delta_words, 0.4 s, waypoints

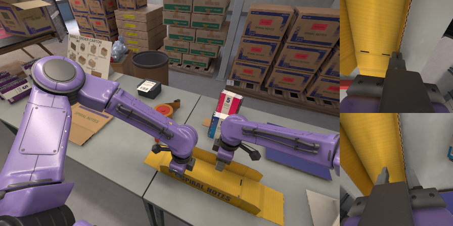R 201 575 334, 0 100 1, 43 -1 90, 43. L 38 581 290, 0 100 -1, -43 -1 -90, 2. Base. Head 26 43. Camera 638, 0 68 74, 100 0 0

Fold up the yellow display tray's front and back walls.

R left 21 down 11 near 44 tipaway 0 open 9 L down 1 tipaway 0 close 2 B500500500
